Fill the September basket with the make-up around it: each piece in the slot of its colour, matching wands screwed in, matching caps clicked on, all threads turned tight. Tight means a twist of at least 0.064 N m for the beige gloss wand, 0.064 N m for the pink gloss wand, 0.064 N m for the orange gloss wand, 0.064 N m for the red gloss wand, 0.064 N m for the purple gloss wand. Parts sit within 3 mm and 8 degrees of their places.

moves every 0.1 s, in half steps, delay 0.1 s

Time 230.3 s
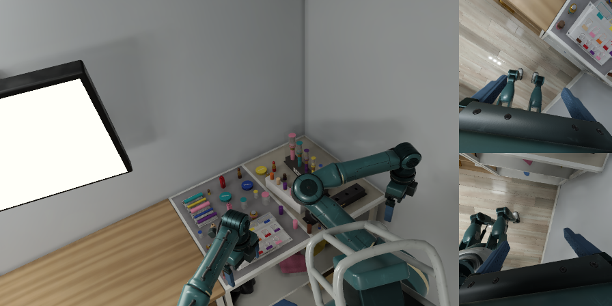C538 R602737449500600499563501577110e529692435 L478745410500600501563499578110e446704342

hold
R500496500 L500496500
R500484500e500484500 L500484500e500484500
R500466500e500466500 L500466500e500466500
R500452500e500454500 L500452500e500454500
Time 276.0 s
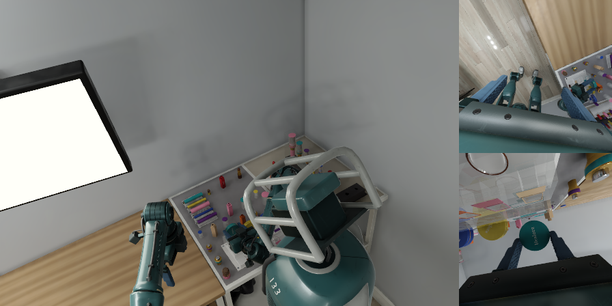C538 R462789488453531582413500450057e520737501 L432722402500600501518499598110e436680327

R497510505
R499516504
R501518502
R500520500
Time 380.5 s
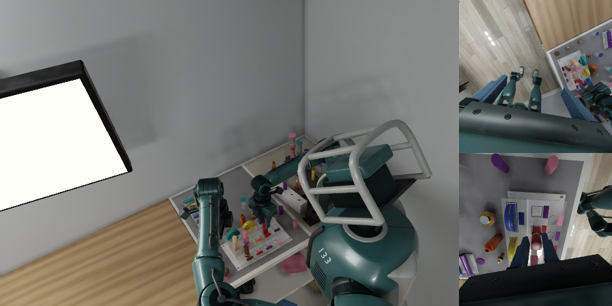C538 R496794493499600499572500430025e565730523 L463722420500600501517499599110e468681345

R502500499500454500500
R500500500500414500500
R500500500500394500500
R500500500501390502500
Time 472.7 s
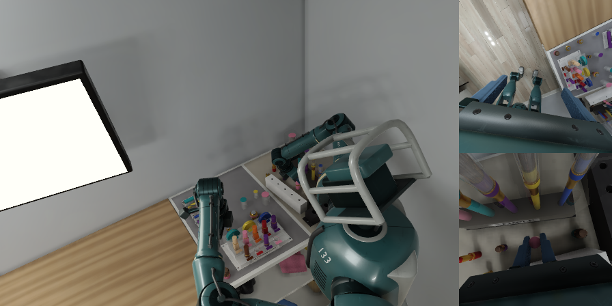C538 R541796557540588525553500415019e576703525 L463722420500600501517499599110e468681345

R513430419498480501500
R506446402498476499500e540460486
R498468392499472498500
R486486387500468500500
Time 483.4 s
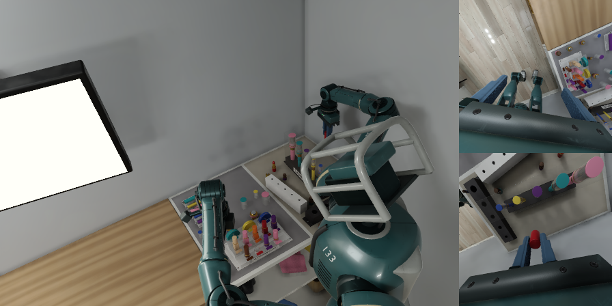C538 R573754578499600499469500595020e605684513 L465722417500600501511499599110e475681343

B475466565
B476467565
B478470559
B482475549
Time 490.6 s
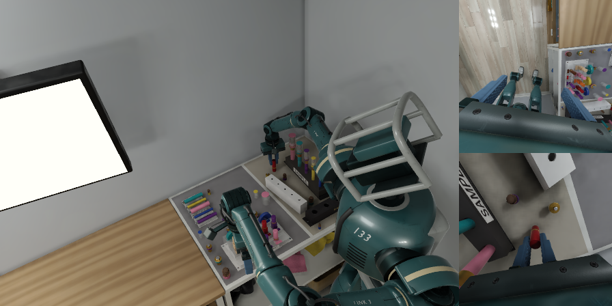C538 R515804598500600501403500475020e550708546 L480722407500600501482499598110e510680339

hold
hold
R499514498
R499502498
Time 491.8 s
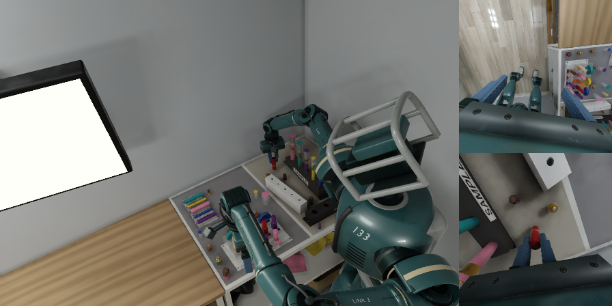C538 R515800597501600501403501474019e554706547 L480722408500600501482499598110e510680339

R494454468500502500500
R489438443500504500500
R484436419500506500500
R478448400500506500500
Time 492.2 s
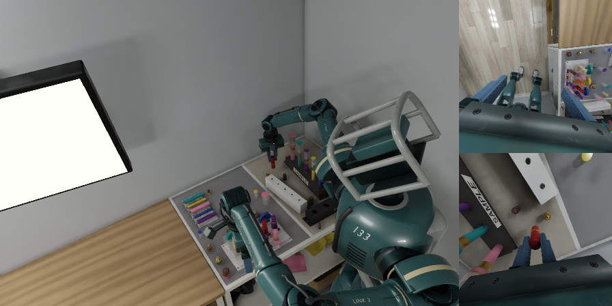C538 R512789586501600502403501477019e566699547 L480722408500600501482499598110e510681339

R476466388498506501500
R474478380498506501500e526488496
R474484380498508499500
R474484380498508499500
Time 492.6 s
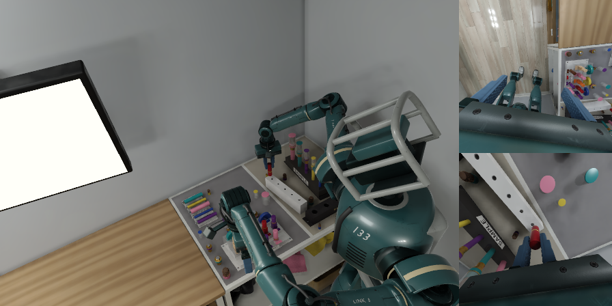C538 R507782562500600502402501482019e572695546 L480722408500600501482499598110e510680339

R475484382500508500500
R474484380500508500500
R476484380498506501500
R475482382498506501500
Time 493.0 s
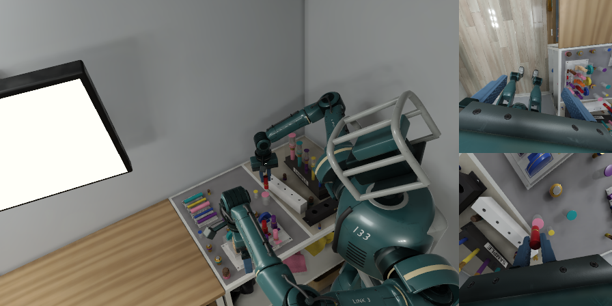C538 R501779537500600502401500487019e569694546 L480722408500600501482499598110e510680339

R475482382500508500500
R475484382499508498500
R475484382499508498500
R475484382500508500500
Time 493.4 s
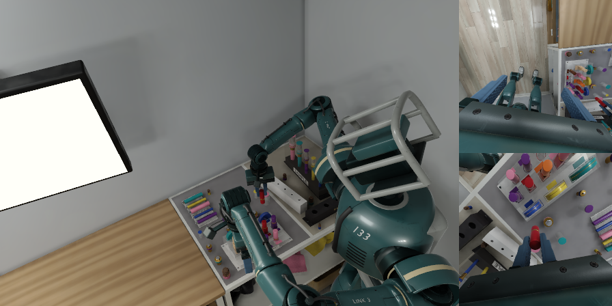C538 R495775512500600502400501492019e557700547 L480722408500600501482499598110e510680339

R475488384500508500500
R475494382500508500500
R475500382500508500500
R479520396500506500500
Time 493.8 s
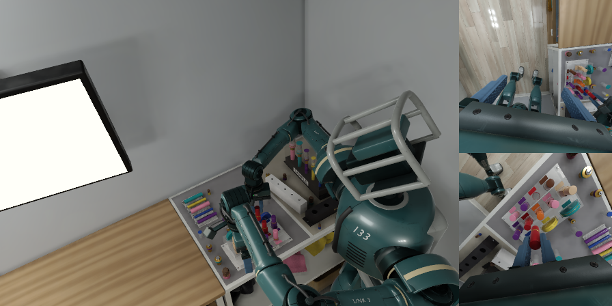C538 R489774487500600503400500498019e536710543 L480722408500600501482499598110e510680339

R481542416500504500500e422544463
R489572449498504501500e448534468
R492590475
R500584494
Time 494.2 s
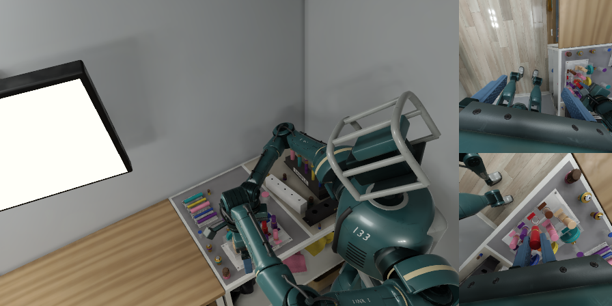C538 R486787475500600503400500500019e524719536 L480722408500600501482499598110e510681339

R502560499500500500500
R500530500
R500510500
hold
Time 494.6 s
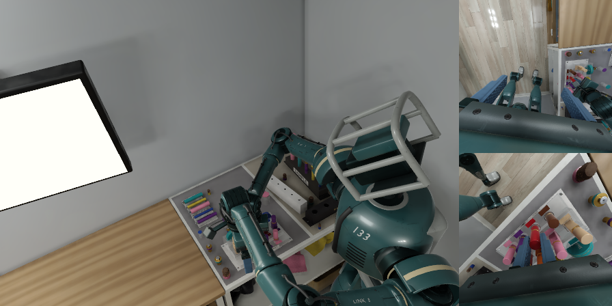C538 R486795475500600503400500500019e523722535 L480722408500600501482499598110e510681339

hold
hold
R499506502
R499512504
R499516502
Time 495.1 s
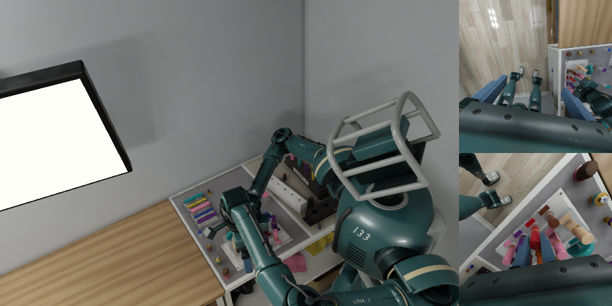C538 R486797475500600503400500500019e523722535 L480722408500600501482499598110e510681339

R500518500501500502500
R500520500
R500522500
R500518500
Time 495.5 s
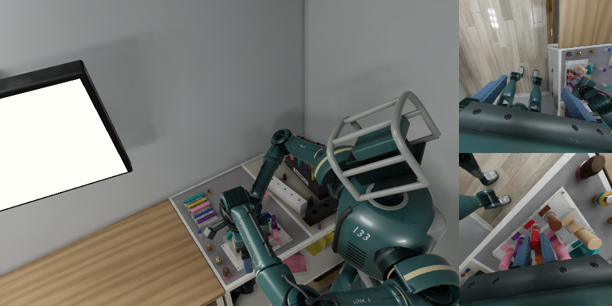C538 R486800475499600503400499500019e523723535 L480722408500600501482499598110e510681339

R500512500
hold
hold
R500504500500500500510
R500504500500500500507
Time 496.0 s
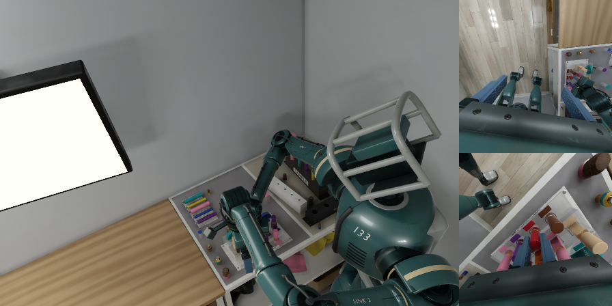C538 R486802475499600503400499500019e523724535 L480722408500600501482499598110e510681339

hold
hold
hold
hold
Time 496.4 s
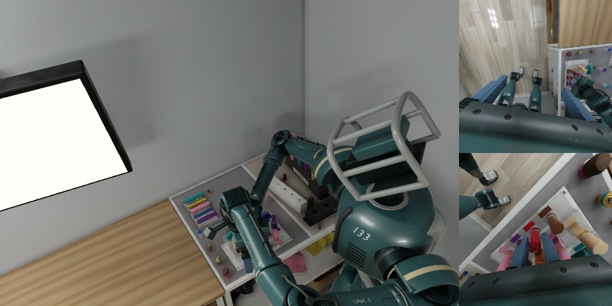C538 R486802475499600503400499500026e523724534 L480722408500600501482499598110e510681339

hold
hold
hold
hold
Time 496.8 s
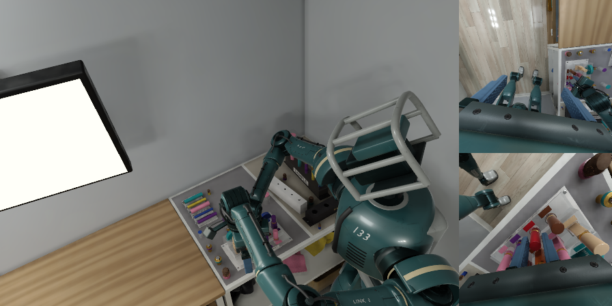C538 R486802475499600503400499500026e523724534 L480722408500600501482499598110e510681339

hold
hold
hold
R500480500
R500458500500500500503
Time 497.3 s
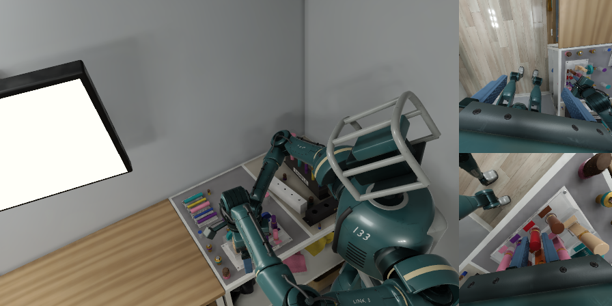C538 R486801475499600503400499500026e523724535 L480722408500600501482499598110e510681339

R498428501
R500406500499500498510
R500396500
R500398500502500499507
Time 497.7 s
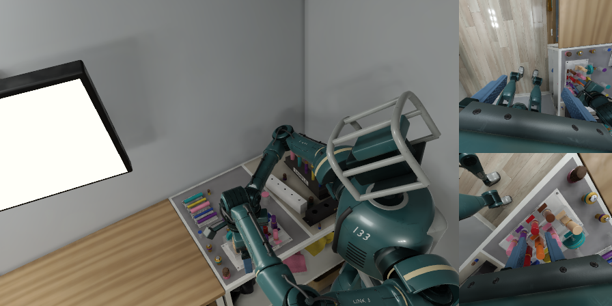C538 R486786475500600503400500500039e524720536 L480722408500600501482499598110e510681339

R500414500
R500436500
R500464500
hold
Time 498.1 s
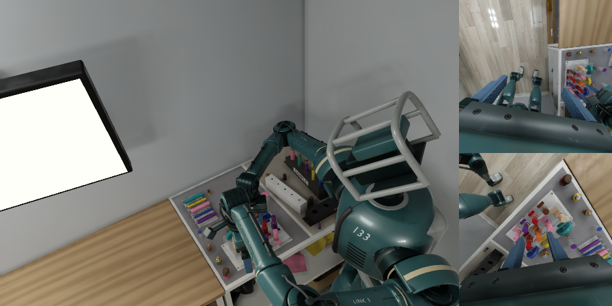C538 R486769475499600504400499500045e525715537 L480722408500600501482499598110e510681339

hold
hold
hold
hold
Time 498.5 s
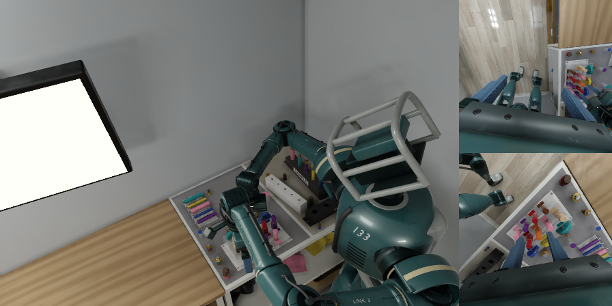C538 R486769475500600504400500500045e525715537 L480722408500600501482499598110e510681339

hold
hold
hold
hold
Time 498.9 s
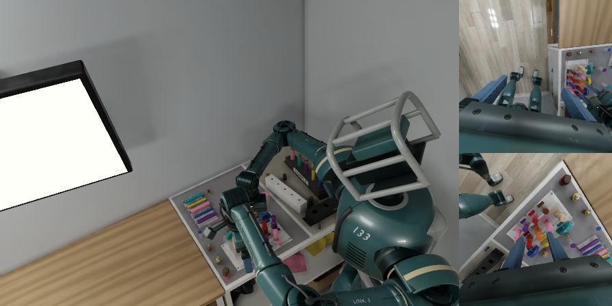C538 R486769475500600504400500500045e525715537 L480722408500600501482499598110e510681339

done
